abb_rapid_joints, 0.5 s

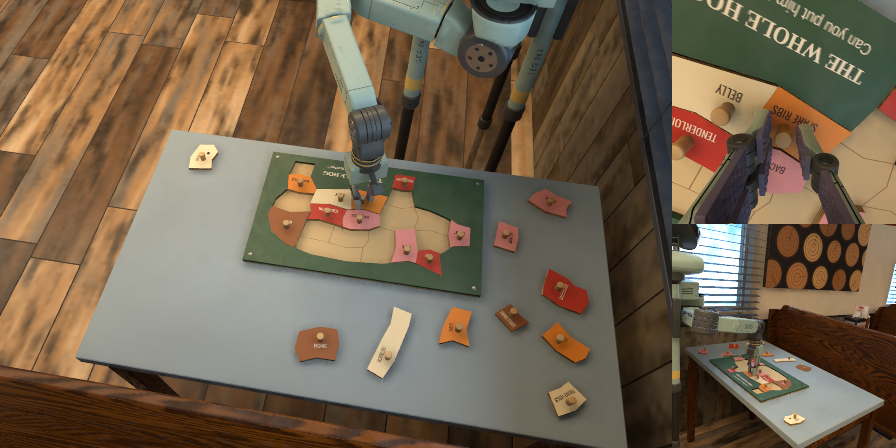R joints 108 99 -97 135 -89 78 1, 481 -225 39, 0 0 -100, -43 90 0, 21. Torso joints 605. Base. Camera 1175 -182 1069, -51 -8 -86, -16 99 0
MoveAbsJ [108.3,99.0,-97.3,135.1,-88.6,78.3,0.8], vmax, fine, tool0;
g_MoveTo 21.3;
Set_torso [605.3];
Set_base [0.0,0.0,0.0];

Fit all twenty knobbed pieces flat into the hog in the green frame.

MoveAbsJ [100.8,102.3,-91.8,135.9,-82.6,80.1,13.1], vmax, fine, tool0;
g_MoveTo 28.3;
Set_base [0.0,-0.1,0.0];
